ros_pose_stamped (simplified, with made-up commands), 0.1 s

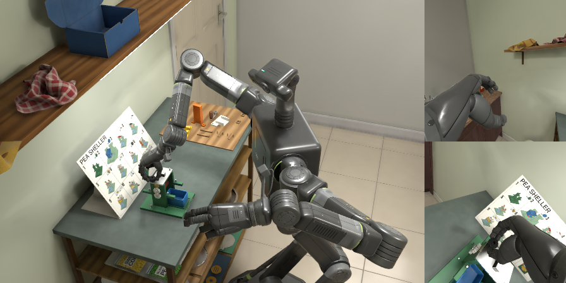R 462 -173 166, 0 0 -100, 98 -19 0, 20, tips 15 29 124, 24 63 125, 7 65 125, -10 43 56, -23 42 51. L 334 422 507, 61 -45 -65, -80 -35 -50, 61, tips 15 -8 124, 24 -85 125, 6 -85 125, -10 -40 66, -21 -39 59. Base. Camera 406 1268 1382, -11 -80 -59, -99 16 -3
right_pose: {position: {x: 0.4617, y: -0.1732, z: 0.1663}, orientation: {x: 0.772, y: 0.636, z: -0.001, w: 0.001}}
right_gripper: {position: 0.0202}
right_thumb: {thumb_x: 0.0152, thumb_y: 0.0288, thumb_z: 0.1245}
right_index: {index_x: 0.0240, index_y: 0.0632, index_z: 0.1247}
right_middle: {middle_x: 0.0067, middle_y: 0.0648, middle_z: 0.1255}
right_ring: {ring_x: -0.0100, ring_y: 0.0427, ring_z: 0.0562}
right_little: {little_x: -0.0226, little_y: 0.0416, little_z: 0.0513}
left_pose: {position: {x: 0.3343, y: 0.4220, z: 0.5072}, orientation: {x: -0.708, y: 0.571, z: -0.415, w: 0.015}}
left_gripper: {position: 0.0614}
left_thumb: {thumb_x: 0.0148, thumb_y: -0.0083, thumb_z: 0.1244}
left_index: {index_x: 0.0239, index_y: -0.0847, index_z: 0.1254}
left_middle: {middle_x: 0.0061, middle_y: -0.0847, middle_z: 0.1253}
left_ring: {ring_x: -0.0098, ring_y: -0.0400, ring_z: 0.0658}
left_little: {little_x: -0.0215, little_y: -0.0395, little_z: 0.0595}
base: {forward: 0.0000, left: 0.0000, turn_left: 0.000}

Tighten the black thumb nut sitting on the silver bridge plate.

right_pose: {position: {x: 0.4618, y: -0.1741, z: 0.1663}, orientation: {x: 0.741, y: 0.671, z: -0.001, w: 0.002}}
right_gripper: {position: 0.0230}
right_thumb: {thumb_x: 0.0155, thumb_y: 0.0285, thumb_z: 0.1243}
right_index: {index_x: 0.0240, index_y: 0.0658, index_z: 0.1252}
right_middle: {middle_x: 0.0067, middle_y: 0.0673, middle_z: 0.1254}
right_ring: {ring_x: -0.0101, ring_y: 0.0432, ring_z: 0.0556}
right_little: {little_x: -0.0229, little_y: 0.0416, little_z: 0.0509}
left_pose: {position: {x: 0.3342, y: 0.4209, z: 0.5075}, orientation: {x: -0.708, y: 0.571, z: -0.415, w: 0.015}}
left_gripper: {position: 0.0616}
left_thumb: {thumb_x: 0.0149, thumb_y: -0.0081, thumb_z: 0.1243}
left_index: {index_x: 0.0238, index_y: -0.0849, index_z: 0.1254}
left_middle: {middle_x: 0.0060, middle_y: -0.0849, middle_z: 0.1253}
left_ring: {ring_x: -0.0098, ring_y: -0.0400, ring_z: 0.0659}
left_little: {little_x: -0.0213, little_y: -0.0395, little_z: 0.0595}
